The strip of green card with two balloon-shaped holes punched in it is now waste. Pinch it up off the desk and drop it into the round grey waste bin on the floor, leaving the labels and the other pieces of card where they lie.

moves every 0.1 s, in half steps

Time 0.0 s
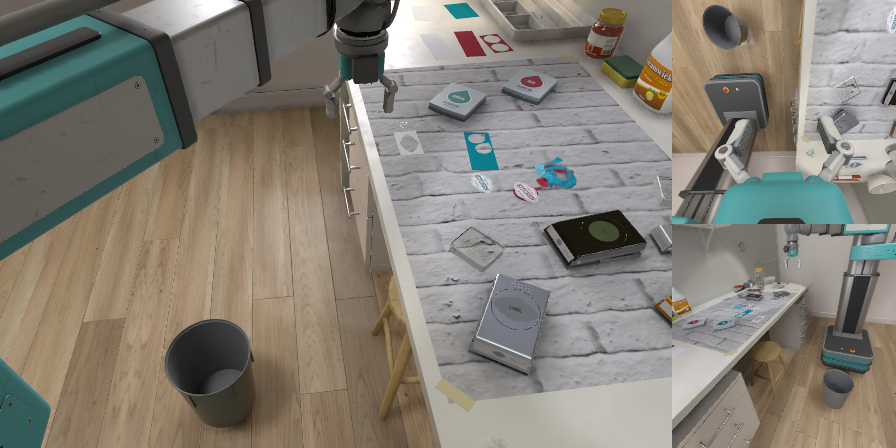C546 R509599399500600500599500513070e493551379

hold
R511500509
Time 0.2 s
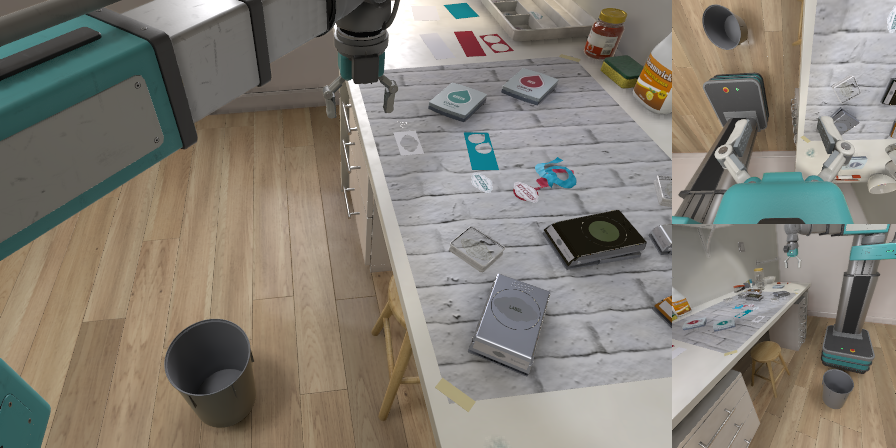C546 R509599399500600500599500513070e493551379

R529500522500502500500
R553500538500504500500
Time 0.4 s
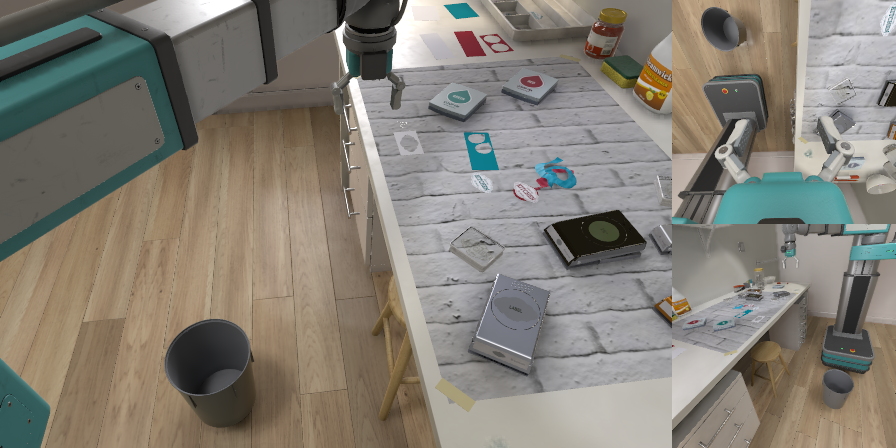C546 R513599402500600500599500512070e496551382

R574500551500506500500
R585500560500508500500
